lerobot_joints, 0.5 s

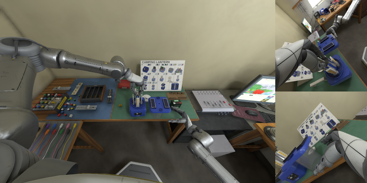R joints -8 40 -32 110 15 0 97, 518 -189 73, 29 94 -19, 95 -30 -1, 104, tips 9 -11 133, 25 111 135, 7 113 135, -11 113 132. L joints 85 59 -90 119 92 -35 -5, 565 72 223, 0 0 -100, -18 98 0, 17, tips 16 -34 134, 26 -66 135, 7 -68 135, -11 -43 71. Torso joints 785. Base. Head 8 46. Camera 130 10 683, 69 10 -72, 14 -99 0
{"right_j1.pos": -8.0, "right_j2.pos": 39.6, "right_j3.pos": -31.9, "right_j4.pos": 109.7, "right_j5.pos": 15.3, "right_j6.pos": 0.4, "right_j7.pos": 96.5, "right_grip.pos": 100, "right_thumb_x.pos": 8.7, "right_thumb_y.pos": -10.5, "right_thumb_z.pos": 132.9, "right_index_x.pos": 24.5, "right_index_y.pos": 111.4, "right_index_z.pos": 135.2, "right_middle_x.pos": 7.0, "right_middle_y.pos": 112.6, "right_middle_z.pos": 135.5, "right_ring_x.pos": -10.8, "right_ring_y.pos": 113.2, "right_ring_z.pos": 131.5, "left_j1.pos": 85.1, "left_j2.pos": 59.3, "left_j3.pos": -90.3, "left_j4.pos": 119.5, "left_j5.pos": 92.2, "left_j6.pos": -35.0, "left_j7.pos": -5.1, "left_grip.pos": 16, "left_thumb_x.pos": 15.9, "left_thumb_y.pos": -34.1, "left_thumb_z.pos": 133.9, "left_index_x.pos": 25.9, "left_index_y.pos": -66.4, "left_index_z.pos": 135.5, "left_middle_x.pos": 6.9, "left_middle_y.pos": -68.0, "left_middle_z.pos": 135.4, "left_ring_x.pos": -10.6, "left_ring_y.pos": -43.4, "left_ring_z.pos": 71.1, "t1.pos": 784.6, "forward.pos": 0.0, "left.pos": 0.0, "turn_left.pos": 0.0, "pan.pos": 7.9, "tilt.pos": 45.9}

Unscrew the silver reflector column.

{"right_j1.pos": -7.9, "right_j2.pos": 39.6, "right_j3.pos": -31.9, "right_j4.pos": 109.9, "right_j5.pos": 17.9, "right_j6.pos": 0.1, "right_j7.pos": 93.9, "right_grip.pos": 100, "right_thumb_x.pos": 8.9, "right_thumb_y.pos": -10.6, "right_thumb_z.pos": 132.9, "right_index_x.pos": 24.5, "right_index_y.pos": 112.7, "right_index_z.pos": 135.0, "right_middle_x.pos": 6.9, "right_middle_y.pos": 112.0, "right_middle_z.pos": 135.4, "right_ring_x.pos": -10.8, "right_ring_y.pos": 113.4, "right_ring_z.pos": 131.4, "left_j1.pos": 71.3, "left_j2.pos": 55.2, "left_j3.pos": -83.6, "left_j4.pos": 130.6, "left_j5.pos": 38.4, "left_j6.pos": -65.6, "left_j7.pos": 76.2, "left_grip.pos": 21, "left_thumb_x.pos": 15.8, "left_thumb_y.pos": -32.9, "left_thumb_z.pos": 134.0, "left_index_x.pos": 25.9, "left_index_y.pos": -71.2, "left_index_z.pos": 136.5, "left_middle_x.pos": 7.0, "left_middle_y.pos": -69.3, "left_middle_z.pos": 136.1, "left_ring_x.pos": -10.6, "left_ring_y.pos": -43.4, "left_ring_z.pos": 71.2, "t1.pos": 786.2, "forward.pos": 0.1, "left.pos": 0.1, "turn_left.pos": 0.0, "pan.pos": 7.9, "tilt.pos": 45.9}
